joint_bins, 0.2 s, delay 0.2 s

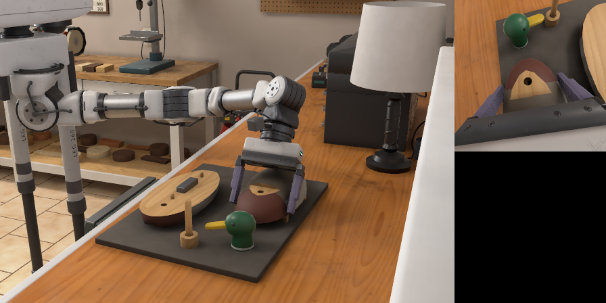R joints -40 90 73 58 71 87 56, 910 25 1065, 13 -54 -83, -97 -25 1, 107. Torso joints 675. Base. Camera 1457 -775 1508, -59 74 -33, 79 62 -1

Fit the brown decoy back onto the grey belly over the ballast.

127 128 128 130 128 127 128 162 128 128 128 128
